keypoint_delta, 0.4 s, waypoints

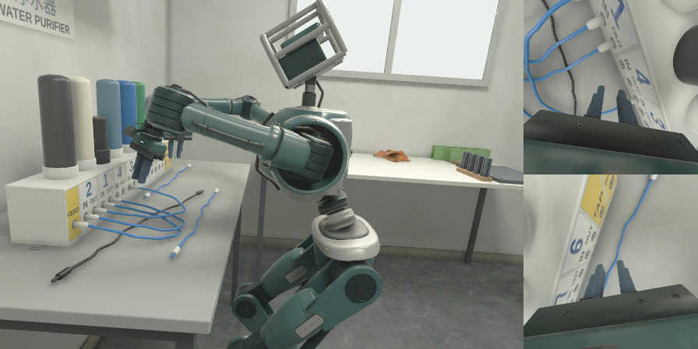R -332 266 1351, -16 97 21, 84 2 55, 23. L -346 268 984, -27 96 -8, -75 -16 64, 23. Base. Camera 363, 2 23 97, 100 -7 0

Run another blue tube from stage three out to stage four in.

R495515638526500533540498495 L504516595497498462513501495 B500500500
